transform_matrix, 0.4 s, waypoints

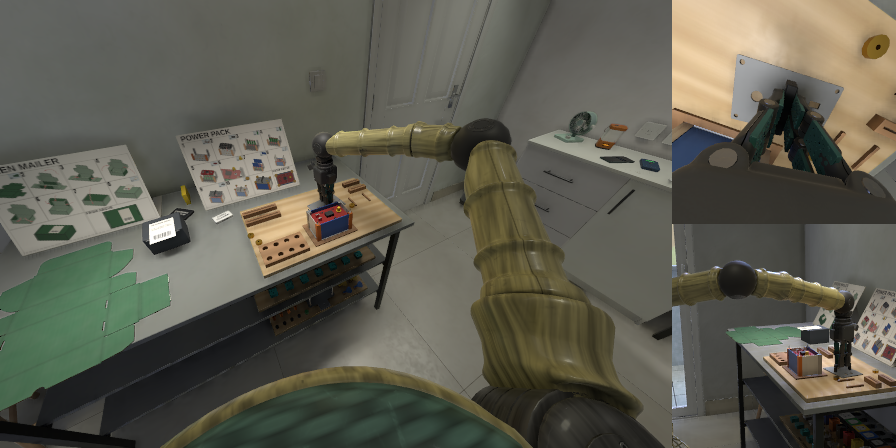R 893 -203 57, 0 0 -100, 35 -94 0, 12. Camera 130 -24 618, 71 -21 -67, -28 -96 0
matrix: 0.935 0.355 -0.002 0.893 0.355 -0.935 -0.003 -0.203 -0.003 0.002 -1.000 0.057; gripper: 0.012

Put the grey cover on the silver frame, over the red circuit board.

matrix: 0.702 0.712 0.004 0.872 0.712 -0.702 0.002 -0.199 0.004 0.002 -1.000 0.163; gripper: 0.000
